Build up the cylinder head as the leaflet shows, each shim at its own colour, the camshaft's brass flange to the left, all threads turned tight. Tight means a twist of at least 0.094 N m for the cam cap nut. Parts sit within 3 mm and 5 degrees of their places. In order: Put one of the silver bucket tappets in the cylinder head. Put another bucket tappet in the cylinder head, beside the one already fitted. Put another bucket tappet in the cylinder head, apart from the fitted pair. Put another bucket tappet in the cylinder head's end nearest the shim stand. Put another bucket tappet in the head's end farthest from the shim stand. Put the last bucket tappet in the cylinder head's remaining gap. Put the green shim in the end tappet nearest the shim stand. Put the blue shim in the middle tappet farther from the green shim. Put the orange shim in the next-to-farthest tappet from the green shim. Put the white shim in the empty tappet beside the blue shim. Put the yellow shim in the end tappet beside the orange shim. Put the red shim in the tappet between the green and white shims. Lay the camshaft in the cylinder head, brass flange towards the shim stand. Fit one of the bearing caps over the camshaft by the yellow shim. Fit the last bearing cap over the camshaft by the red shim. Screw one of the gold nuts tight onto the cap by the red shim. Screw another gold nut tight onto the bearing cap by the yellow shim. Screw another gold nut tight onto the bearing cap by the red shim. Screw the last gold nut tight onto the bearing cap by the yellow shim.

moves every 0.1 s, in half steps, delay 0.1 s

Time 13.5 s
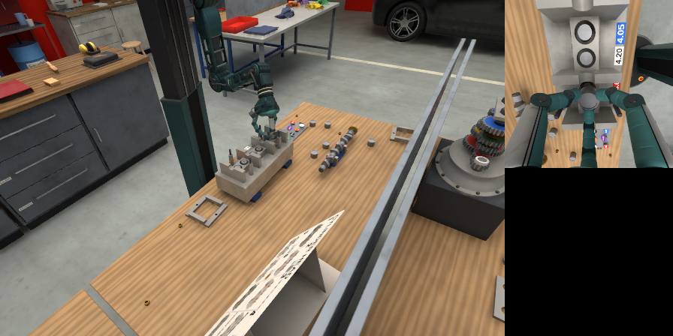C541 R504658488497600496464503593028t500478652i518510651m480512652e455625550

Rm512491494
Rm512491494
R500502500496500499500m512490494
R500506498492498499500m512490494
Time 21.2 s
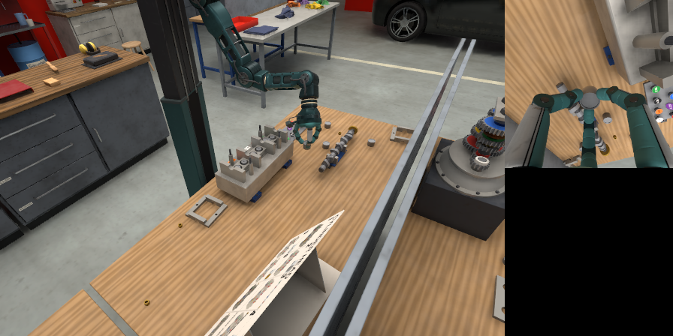C541 R540662474503600503509497600027t500480652i519511652m480512652e486613528

R407448470502532502500
R401454483502530502500
R397460496502530502500
R394472510504532501500
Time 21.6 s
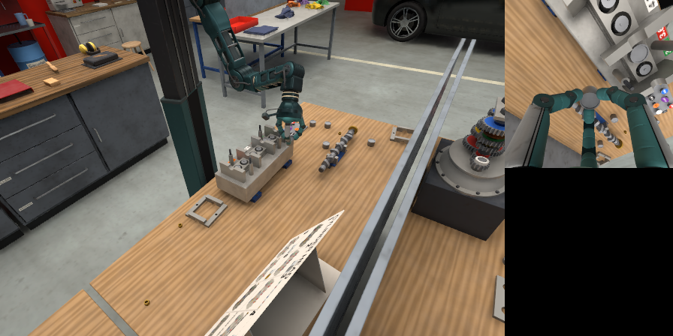C541 R519651469503600504532496595027t500480652i519511652m480512652e478616527

R394484522504532501500
R407508527502530502500
R429536526502526502500
R456548520502520502500
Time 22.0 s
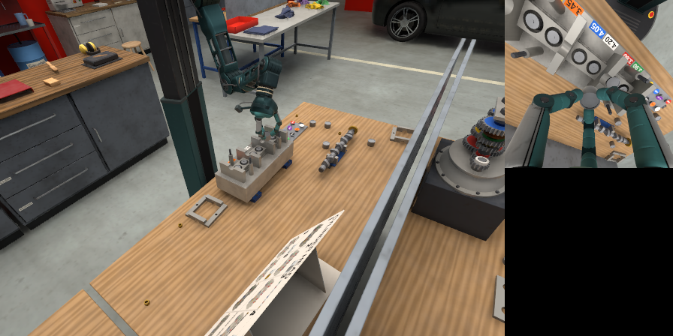C541 R497652474505600505555493584027t500480652i519511652m480512652e467621533

R481546511502512502500
R496532503t500509496i489494495m511493495
R500516500500502502500t500507497i491495496m509494496
hold
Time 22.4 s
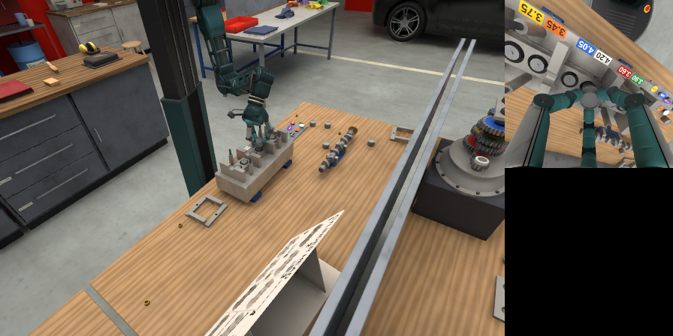C541 R494659475504600506559493580027t500480652i519511652m480512652e465622536

hold
hold
R500500498498500500500
R499502496496500503500
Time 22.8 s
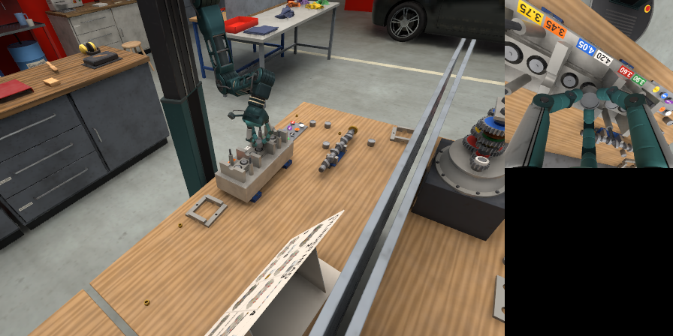C541 R494659475504600505560493580027t500480652i519511652m480512652e465622536

R500506498496500503500
R500510500
R500510500
R500508500
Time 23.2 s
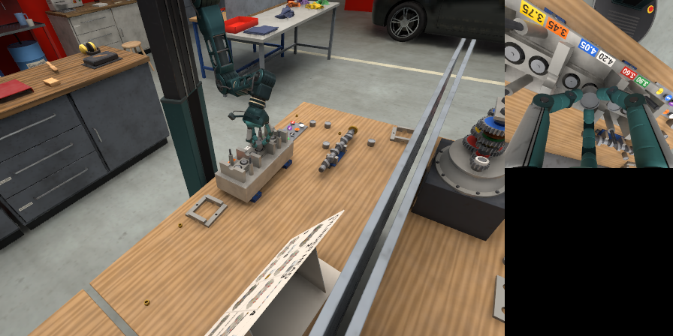C541 R494660475503600503560496580027t500480652i519511652m480512652e464622536

R500508500
R500508500
R500506500
hold
